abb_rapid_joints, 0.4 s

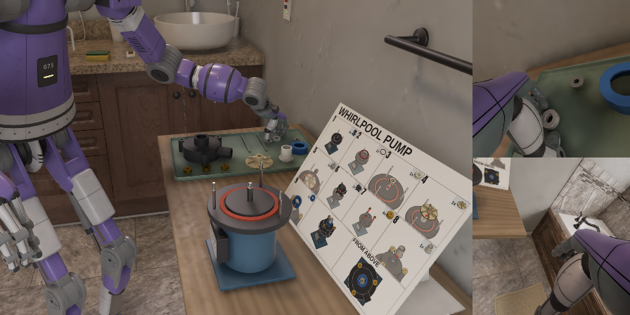R joints 17 28 25 131 36 -94 1, 391 -345 222, 0 0 -100, 100 0 0, 96, tips 15 -12 123, 21 106 124, 4 106 125, -13 107 122. L joints 16 37 13 73 3 -64 71, 344 601 0, 0 0 -100, -17 -99 0, 25, tips 16 -19 106, 17 -74 107, 7 -43 74, -10 -40 66. Torso joints 468. Base. Camera 921 -576 596, -47 76 -45, 85 53 1
T_ROB_R: MoveAbsJ [16.5,27.6,24.7,130.6,36.5,-94.4,1.2], vmax, fine, tool0;
T_ROB_R: g_MoveTo 96.0;
T_ROB_R: Set_thumb [15.0,-12.0,123.1];
T_ROB_R: Set_index [21.1,105.6,124.2];
T_ROB_R: Set_middle [4.0,106.3,125.3];
T_ROB_R: Set_ring [-12.5,106.7,121.6];
T_ROB_L: MoveAbsJ [16.1,37.3,13.0,73.5,2.9,-63.8,71.5], vmax, fine, tool0;
T_ROB_L: g_MoveTo 24.8;
T_ROB_L: Set_thumb [16.0,-19.0,106.3];
T_ROB_L: Set_index [16.5,-74.2,107.0];
T_ROB_L: Set_middle [6.5,-43.4,73.9];
T_ROB_L: Set_ring [-10.0,-40.2,65.9];
Set_torso [467.9];
Set_base [0.0,0.0,0.0];

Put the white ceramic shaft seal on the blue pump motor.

T_ROB_L: MoveAbsJ [16.1,37.3,13.0,73.4,2.9,-63.8,71.5], vmax, fine, tool0;
T_ROB_L: g_MoveTo 17.5;
T_ROB_L: Set_thumb [17.0,-24.0,106.3];
T_ROB_L: Set_index [17.0,-68.7,107.7];
T_ROB_L: Set_ring [-9.9,-40.2,66.0];
Set_base [0.2,0.1,0.0];
